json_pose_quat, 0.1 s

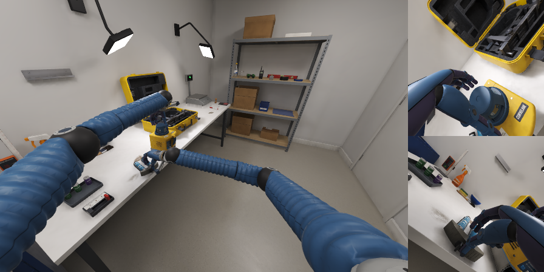R 821 61 46, 35 32 -88, 66 59 47, 46, tips 15 11 144, 24 72 142, 6 72 142, -9 32 71. L 1018 -40 217, -1 0 -100, -84 -54 0, 114, tips 15 22 140, 23 -106 142, 6 -106 142, -10 -107 137. Camera 105 -33 625, 82 -29 -49, -33 -94 1
{"right": {"position": [0.821, 0.061, 0.046], "rotation": [0.097, 0.395, 0.886, 0.221], "gripper": 0.046, "thumb": [0.015, 0.011, 0.144], "index": [0.024, 0.072, 0.142], "middle": [0.006, 0.072, 0.142], "ring": [-0.009, 0.032, 0.071]}, "left": {"position": [1.018, -0.040, 0.217], "rotation": [0.000, -0.877, 0.481, 0.003], "gripper": 0.114, "thumb": [0.015, 0.022, 0.140], "index": [0.023, -0.106, 0.142], "middle": [0.006, -0.106, 0.142], "ring": [-0.010, -0.107, 0.137]}}

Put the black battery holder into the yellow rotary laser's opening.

{"right": {"position": [0.820, 0.062, 0.032], "rotation": [0.098, 0.395, 0.886, 0.222], "index": [0.024, 0.071, 0.142]}, "left": {"position": [1.017, -0.040, 0.195], "rotation": [-0.003, -0.877, 0.481, -0.001], "thumb": [0.015, 0.023, 0.141], "index": [0.023, -0.107, 0.143], "ring": [-0.010, -0.106, 0.137]}}
